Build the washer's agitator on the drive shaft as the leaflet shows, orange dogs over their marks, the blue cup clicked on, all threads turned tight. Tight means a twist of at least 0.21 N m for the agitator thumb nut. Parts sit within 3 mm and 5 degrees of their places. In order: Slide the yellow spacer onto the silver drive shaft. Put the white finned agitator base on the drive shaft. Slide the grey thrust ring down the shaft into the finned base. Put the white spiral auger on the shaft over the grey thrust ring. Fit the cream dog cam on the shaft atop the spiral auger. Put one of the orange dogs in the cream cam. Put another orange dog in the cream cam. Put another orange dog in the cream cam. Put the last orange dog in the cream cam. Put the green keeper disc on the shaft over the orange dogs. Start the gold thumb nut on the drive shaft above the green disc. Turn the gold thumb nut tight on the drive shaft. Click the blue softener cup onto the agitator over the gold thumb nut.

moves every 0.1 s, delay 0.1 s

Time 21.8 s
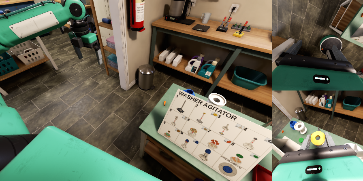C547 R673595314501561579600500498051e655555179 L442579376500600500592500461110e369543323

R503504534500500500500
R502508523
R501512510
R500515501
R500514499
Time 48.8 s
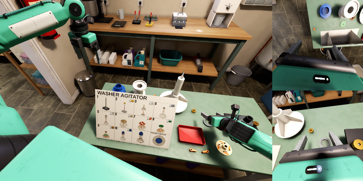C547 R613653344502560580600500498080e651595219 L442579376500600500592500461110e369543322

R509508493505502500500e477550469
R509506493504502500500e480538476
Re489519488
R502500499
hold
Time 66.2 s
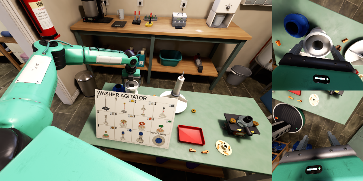C547 R638591267500600500594500534070e654558178 L491640398500600500600500500097e414556353

L523454496500492500500
L536451494500488500500
L542452494500486501500e532479506
L545453493500486500500e538477506
L544454493500485500500
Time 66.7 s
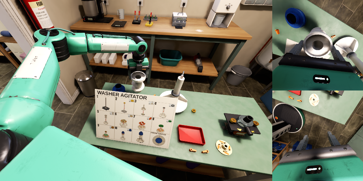C547 R638592267500600500594500534070e654558178 L507619396499600499598501518097e427546356

L544454493501485500500
L545453494501485500500
L544454493500486500500e545479498
L544454493500486500500e546478495
L544453493501485500500e547479492
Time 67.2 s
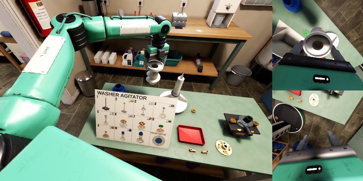C547 R637592267500600500594500534070e654558178 L531595392499600499590501544097e448535355

L544454493501485500500e549481489
L542455494501486499500e549482487
L540457494501487499500e549485485
L533464494500489500500e545489484
L525473495500491500500e537492485
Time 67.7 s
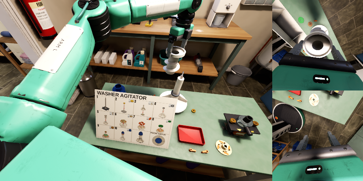C547 R637592267500600500594500534070e654558178 L554572389500600499575501566097e472526348

L514484498
L504493499501498499500
hold
hold
L498498499
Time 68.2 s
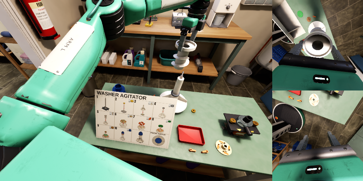C547 R637592267500600500594500534070e654558178 L560567389500600500571500571097e477524346

L502498494
L509499486
L512501482
L511506483
L506511488
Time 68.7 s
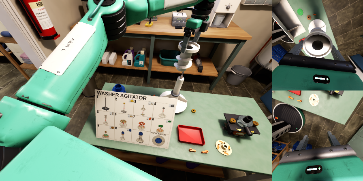C547 R637592267500600500594500534070e654558178 L565568383500600500571500571097e479525346

L502514494
L499515499
L498515499
L498514499e503506501
L498513499e503505501
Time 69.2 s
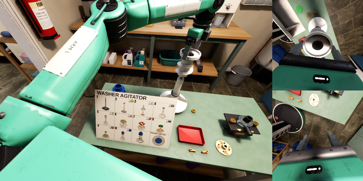C547 R637592267500600500594500534070e654558178 L566576382500600500571500571097e479528347

L498510499500500500500
hold
hold
L498498499
hold
L498499499
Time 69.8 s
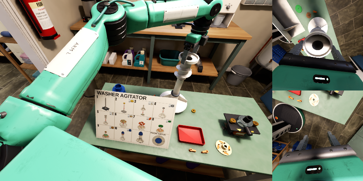C547 R637592267500600500594500534070e654558178 L566580382500600500571500571097e478529347

L498501499
L498503499
L498504499
L498504499
L499503499
